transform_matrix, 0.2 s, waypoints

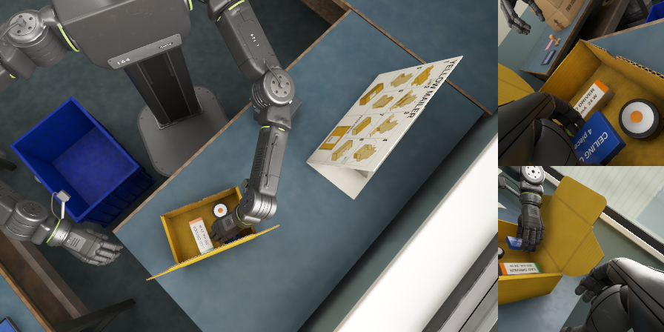R 529 -278 162, 15 29 -95, 81 51 29, 40, tips 12 13 105, 18 66 105, 3 66 106, -10 66 102, -23 67 92. L 606 8 58, 12 -1 -99, 6 100 0, 45, tips 13 -10 105, 18 -67 105, 3 -67 105, -11 -63 102, -23 -63 92. Base. Camera 704 26 1045, -24 11 -96, 41 91 1
right matrix: -0.566 0.810 0.152 0.529 0.810 0.511 0.288 -0.278 0.156 0.286 -0.945 0.162; gripper: 0.040; thumb: 0.012 0.013 0.105; index: 0.018 0.066 0.105; middle: 0.003 0.066 0.106; ring: -0.010 0.066 0.102; little: -0.023 0.067 0.092
left matrix: -0.991 0.062 0.118 0.606 0.062 0.998 -0.009 0.008 -0.119 -0.002 -0.993 0.058; gripper: 0.045; thumb: 0.013 -0.010 0.105; index: 0.018 -0.067 0.105; middle: 0.003 -0.067 0.105; ring: -0.011 -0.063 0.102; little: -0.023 -0.063 0.092
base: 0.000 0.000 0.000

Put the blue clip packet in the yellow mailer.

right matrix: -0.566 0.810 0.153 0.529 0.810 0.512 0.288 -0.279 0.155 0.286 -0.945 0.162; thumb: 0.012 0.012 0.105; middle: 0.003 0.066 0.105
left matrix: -0.991 0.057 0.124 0.608 0.057 0.998 -0.006 0.009 -0.125 0.001 -0.992 0.042; gripper: 0.030; thumb: 0.014 -0.029 0.102; index: 0.017 -0.055 0.104; middle: 0.003 -0.061 0.104; ring: -0.011 -0.061 0.101
